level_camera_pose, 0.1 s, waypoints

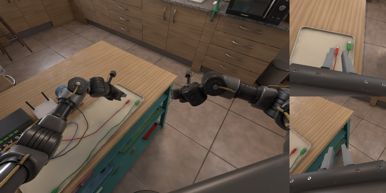R 168 569 511, -13 71 70, 98 0 18, 22. L -126 610 531, 39 78 49, 79 0 -62, 22. Camera 712, 0 77 64, 100 0 0
R542642378487571570598500518022 L469652383539578549579500438022

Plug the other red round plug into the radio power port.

R542642378488571570598500518022 L469660382539578549579500438022
